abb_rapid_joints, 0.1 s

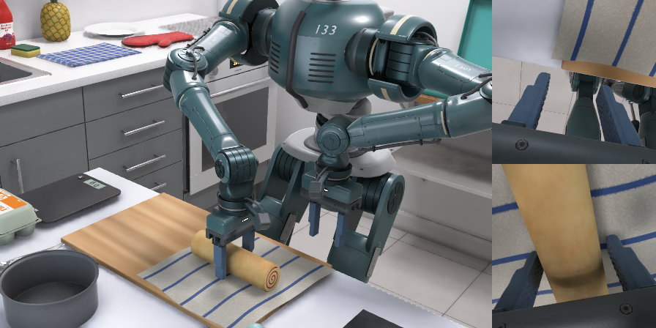R joints 83 -13 -111 55 -84 70 -21, 463 120 30, 0 1 -100, 100 0 0, 66. L joints 96 62 -120 133 -105 70 -106, 312 228 77, 1 0 -100, 1 -100 0, 50. Torso joints 407. Base. Camera 1241 810 692, -70 -60 -40, -66 75 3
T_ROB_R: MoveAbsJ [83.1,-13.5,-111.2,55.4,-84.3,69.8,-21.1], vmax, fine, tool0;
T_ROB_R: g_MoveTo 65.7;
T_ROB_L: MoveAbsJ [96.3,61.6,-119.7,133.4,-105.2,70.2,-105.8], vmax, fine, tool0;
T_ROB_L: g_MoveTo 49.7;
Set_torso [406.5];
Set_base [0.0,0.0,0.0];

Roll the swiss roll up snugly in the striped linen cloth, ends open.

T_ROB_R: MoveAbsJ [83.0,-13.5,-111.2,55.4,-84.3,69.8,-21.1], vmax, fine, tool0;
T_ROB_R: g_MoveTo 70.2;
Set_base [0.0,0.1,0.0];
